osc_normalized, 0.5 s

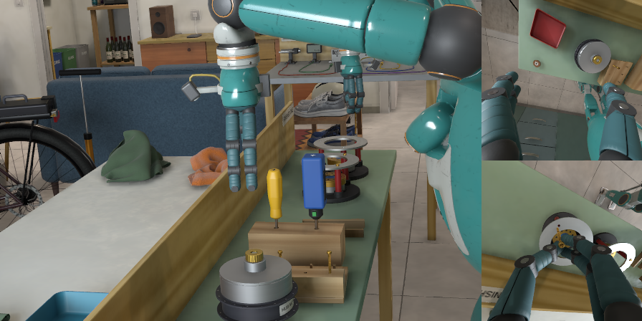R 259 -683 181, -1 14 -99, -29 95 13, 0, tips 0 -5 146, 12 7 146, -12 4 147. L 477 402 330, -1 0 -100, 0 -100 0, 126, tips 0 75 145, 12 -74 147, -12 -74 147. Base. Camera 385 1495 637, 9 -96 -26, -100 -7 -7

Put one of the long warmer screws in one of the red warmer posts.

[-0.029, 0.027, -0.032, -0.032, 0.019, 0.002, 1.00, 0.000, 0.000, 0.000, 0.000, 0.000, 0.000, 0.000, 0.000, 0.000, 0.000, 0.000, 0.000, 0.000, 0.000, 0.000, -1.00, 0.000, 0.000, 0.000, 0.000, 0.000, 0.000, 0.000, 0.000, 0.000, 0.000, 0.000, 0.000]
